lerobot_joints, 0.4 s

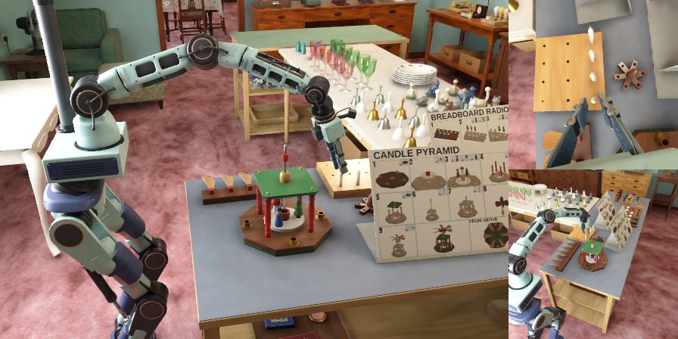R joints -2 67 -30 51 43 52 -40, 782 -105 109, 33 6 -94, 17 -98 0, 28. Torso joints 358. Base. Camera 290 -1414 794, 14 88 -45, 99 -17 -2
{"j1.pos": -1.7, "j2.pos": 67.1, "j3.pos": -29.9, "j4.pos": 50.7, "j5.pos": 43.1, "j6.pos": 52.3, "j7.pos": -39.6, "grip.pos": 20, "t1.pos": 358.4, "forward.pos": 0.0, "left.pos": 0.0, "turn_left.pos": 0.0}

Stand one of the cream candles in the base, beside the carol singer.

{"j1.pos": -1.5, "j2.pos": 69.9, "j3.pos": -29.2, "j4.pos": 50.7, "j5.pos": 44.3, "j6.pos": 49.7, "j7.pos": -40.7, "grip.pos": 20, "t1.pos": 358.7, "forward.pos": 0.0, "left.pos": 0.1, "turn_left.pos": 0.0}
